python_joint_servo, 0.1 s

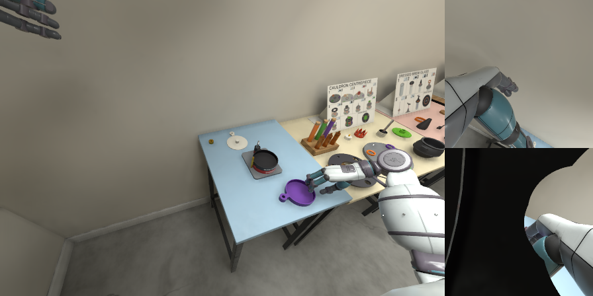R joints 8 37 26 103 92 -96 -70, 467 -455 913, 9 27 -96, 32 91 28, 36, tips 21 30 153, 33 87 154, 9 86 154. L joints 75 61 -16 117 75 -87 108, 657 308 1469, 40 -79 -46, -76 -57 32, 119, tips 21 14 152, 30 -130 154, 6 -130 154. Torso joints 534. Base. Camera 153 -11 1515, 71 -10 -70, -13 -99 0
right.servo_j([0.133, 0.646, 0.455, 1.802, 1.605, -1.683, -1.225])
right.gripper.move(0.036)
right.move_thumb(0.021, 0.030, 0.153)
right.move_index(0.033, 0.087, 0.154)
right.move_middle(0.009, 0.086, 0.154)
left.servo_j([1.307, 1.062, -0.283, 2.040, 1.302, -1.510, 1.884])
left.gripper.move(0.119)
left.move_thumb(0.021, 0.014, 0.152)
left.move_index(0.030, -0.130, 0.154)
left.move_middle(0.006, -0.130, 0.154)
torso.move(0.534)
base.move(0.000, 0.000, 0.000)

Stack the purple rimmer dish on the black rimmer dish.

right.servo_j([0.126, 0.635, 0.444, 1.782, 1.590, -1.670, -1.256])
right.gripper.move(0.026)
right.move_thumb(0.021, 0.034, 0.153)
right.move_index(0.033, 0.080, 0.154)
right.move_middle(0.009, 0.081, 0.154)
